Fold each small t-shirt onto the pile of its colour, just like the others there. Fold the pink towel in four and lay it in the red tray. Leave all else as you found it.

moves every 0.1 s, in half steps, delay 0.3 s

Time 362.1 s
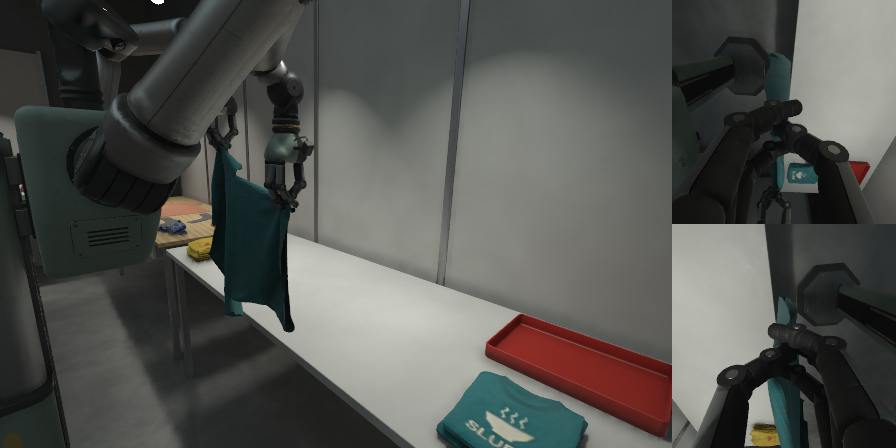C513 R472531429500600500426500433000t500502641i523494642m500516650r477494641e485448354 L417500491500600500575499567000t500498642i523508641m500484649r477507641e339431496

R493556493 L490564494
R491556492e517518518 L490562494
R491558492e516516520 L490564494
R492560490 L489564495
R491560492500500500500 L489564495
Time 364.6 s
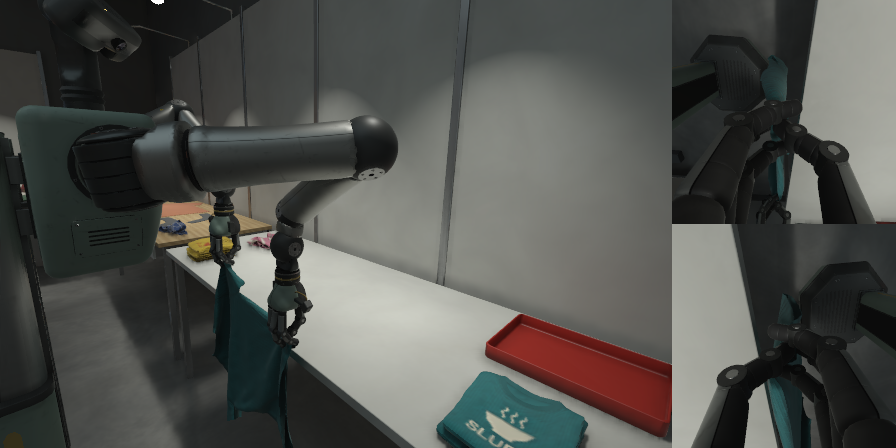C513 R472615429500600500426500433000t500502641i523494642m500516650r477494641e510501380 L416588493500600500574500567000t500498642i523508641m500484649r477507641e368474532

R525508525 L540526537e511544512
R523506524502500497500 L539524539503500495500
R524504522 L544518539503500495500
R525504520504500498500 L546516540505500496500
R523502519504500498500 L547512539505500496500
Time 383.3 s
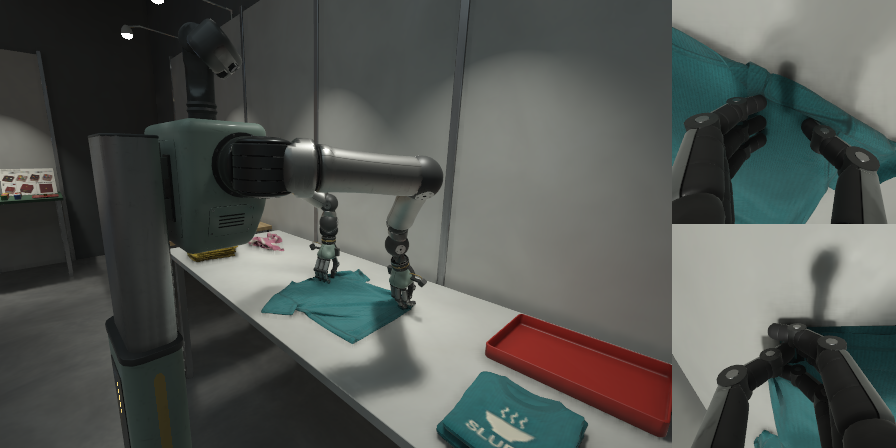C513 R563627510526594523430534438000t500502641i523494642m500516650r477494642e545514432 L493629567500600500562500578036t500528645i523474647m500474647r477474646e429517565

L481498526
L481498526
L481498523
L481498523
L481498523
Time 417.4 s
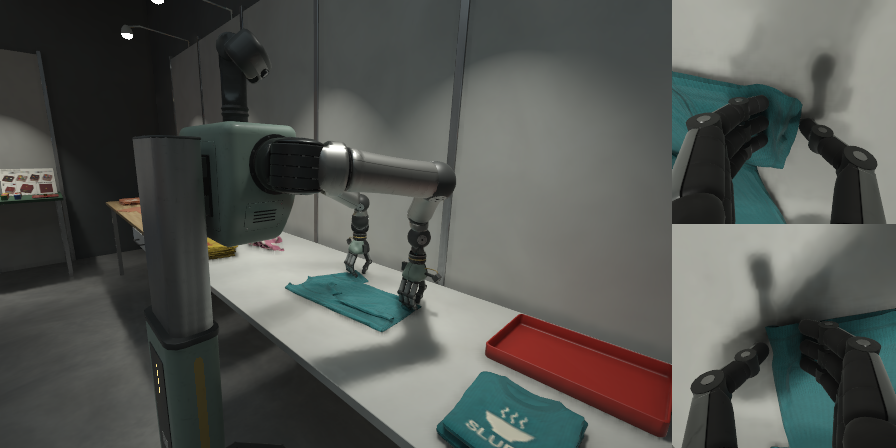C513 R569629511500600500426500433032t500475645i523524647m500524646r477524647e559517448 L526629584500600500591500542031t500525645i523476646m500476647r477476647e463520563

R498504499 L497504498
R498506499 L497506498
R498506499
L497504498
Li500500501m500499500
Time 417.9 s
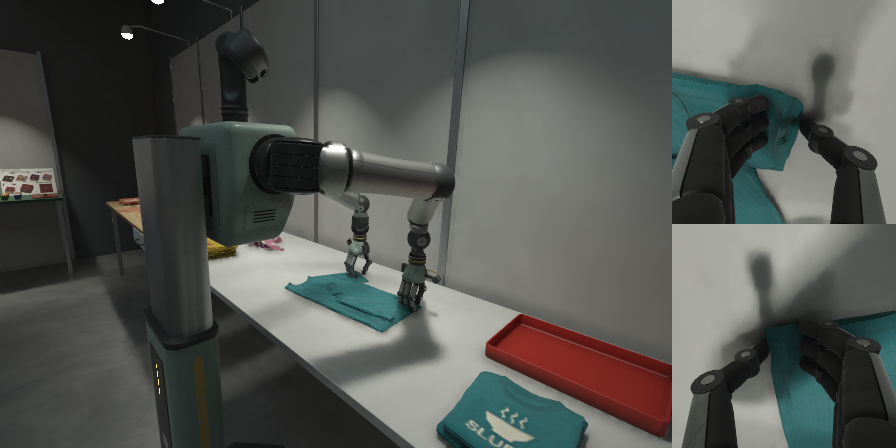C513 R569630511500600500426500433031t500475645i523524646m500524646r477523647e558518448 L526630584500600500591500542031t500525645i523476646m500476646r477476646e463521562

Rm500500501r500501500
hold
Li500499501
Ri500501501r500501500 Lm500499501r500500501
hold
Rt500503500i500497500m500496500r500497500 Lt500497500i500503500m500502500r500503500
Rt500504500i500495500m500495500r500496500 Lt500495500i500505500m500505500r500505500
Rt500504500m500495500r500496500 Li500505500r500505500
Rt500504500i500495500m500495500r500496500 Lt500495500i500505500m500505500r500505500
Rt500504500i500496500m500495500r500496500 Lt500495500i500504500m500505500r500505500
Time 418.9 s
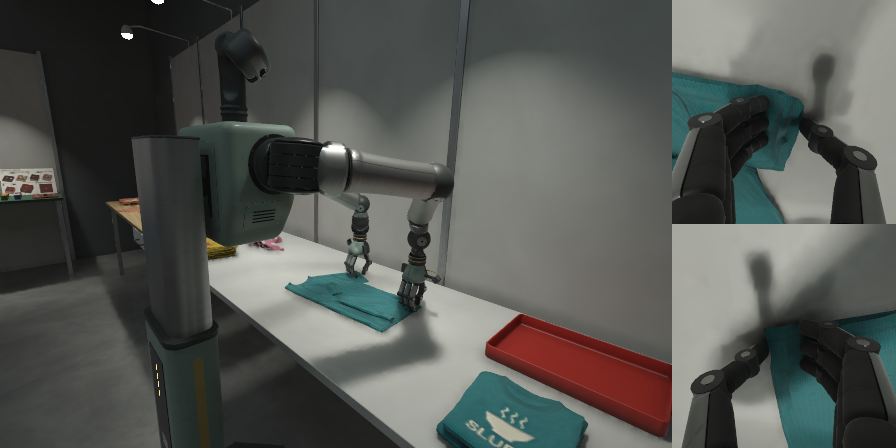C513 R569630511499600500426499433027t500477645i523522646m500522646r477522646e558518449 L526630584500600500591500542027t500523645i523478646m500478646r477478647e463521562

Rt500504500i500496500r500496500 Lt500495500i500504500m500504500r500505500
Rt500504500i500496500m500496500r500496500 Lt500495500i500504500m500504500r500504500
Rt500504500m500496500r500496500 Lt500495500i500504500m500504500r500504500
Rt500504501i500497501m500496501r500496501 L497504501t500495500i500504500m500504500r500504500
Rt500504501i500497501m500496501r500496501 Lt500495500i500503501m500504501r500504501
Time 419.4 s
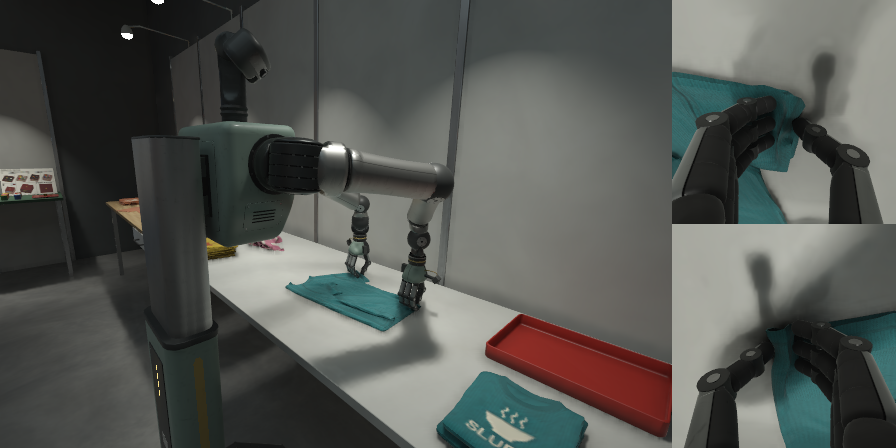C513 R569630511500600500426500433017t500482645i523515646m500516646r477517646e558518449 L526630584500600500591500542015t500517645i523484646m500485646r477485646e463521562

Rt500505500i500497500m500496500r500496500 Lt500495500i500503501m500504501r500504501
Rt500506500i500496500m500495500r500495500 Lt500495500i500504500m500504500r500504500
Rt500506499i500496500m500495500r500495500 Lt500495500i500505500m500505500r500505500
Rt500506499m500495500r500496500 Lt500495500m500505500r500505500
Rt500506499i500496500m500500499r500495500 Lt500494499i500504500m500501500r500505500
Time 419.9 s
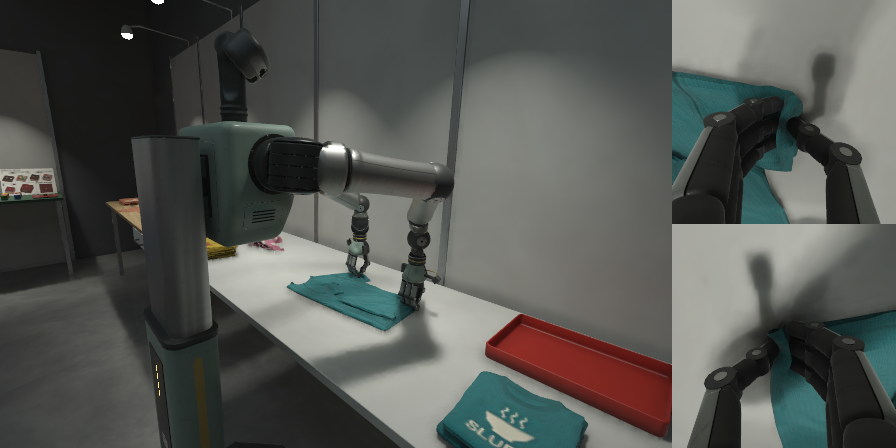C513 R569630511500600500426500433006t500487645i523511646m500511646r477511646e558518449 L526630584500600500591500542003t500511645i523490646m500490647r477491647e463521562

Rt500501499i500496500m500500499r500495500 Lt500499499i500505500r500505500
Ri500496500r500495500 Lt500499499i500505500r500505500
R498504499i500496500m500500501r500495500 L497504498i500505500
Ri500496500 Lt500492497i500501499m500503499r500502499
Rt500505498i500499499m500499499r500499499 Lt500483493i500505497m500508497r500505497
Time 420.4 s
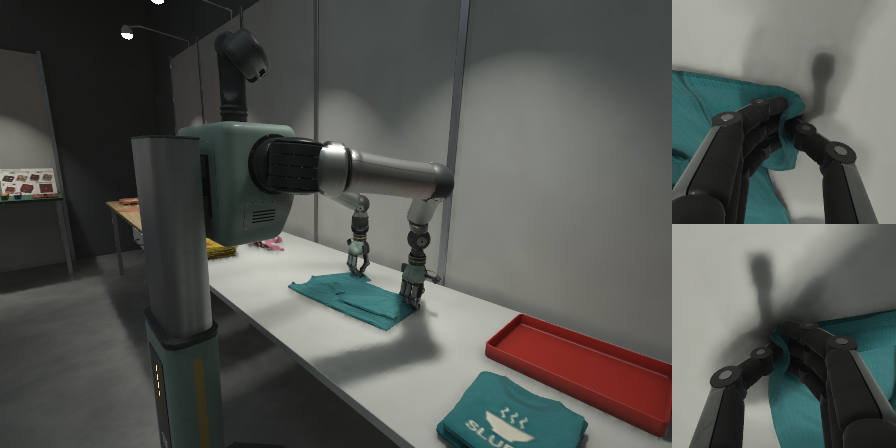C513 R569630511500600500426500433003t500490645i523505646m500510646r477504647e558518449 L526630584500600500591500542002t500510646i523496647m500490647r477497647e463521562

Rt500514494i500496498m500494498r500495497 L496504500t500476487i500508495m500512495r500509494
Rt500521489i500492496m500490496r500490495 Lt500476486i500509495m500514494r500510495
Rt500523487i500490495m500488495r500490494 Li500506497r500507496
Rt500521488i500492496r500493496 Lr500504498
Rr500496498
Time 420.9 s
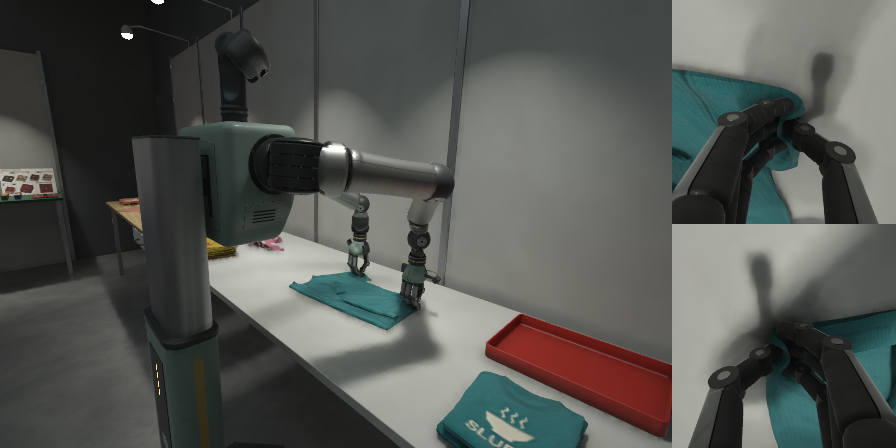C513 R569630511500600500426500433001t500491645i523502645m500510646r477499645e558518448 L526630584500600500591500542000t500506645i523503643m500489647r477504643e463521562

R497506498 L494506499t500480488
hold
R497504498 L495504497
hold
hold
L494506499
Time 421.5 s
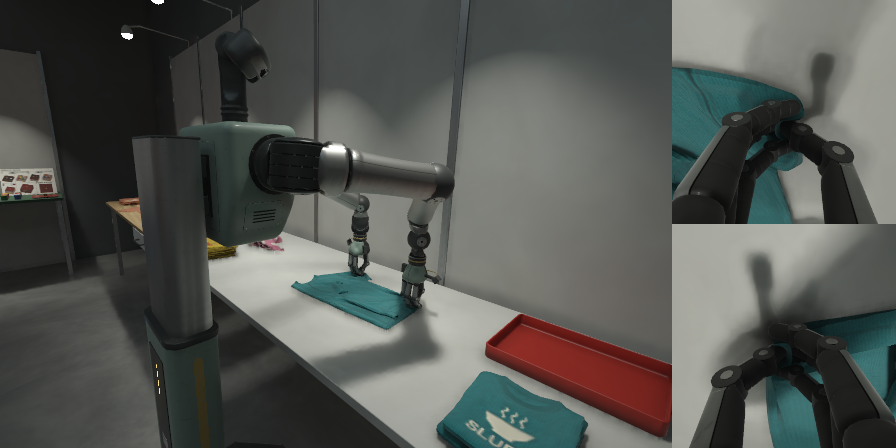C513 R569630512500600500426500433001t500494644i523495642m500512646r477492642e558518449 L526630584500600500591500542000t500504644i523506642m500487647r477507642e463521562

R497506498
L494504499
hold
hold
R498504496
hold
hold
L494506499
R497506498
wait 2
R497502498 L493500496500498500500
R496500495501502498500 L492494495
R496496495502502497500 L490486494501496498500
R494492494503500495500 L488476493502494497500
R493490496503500495500 L488472493500494496500m500519493
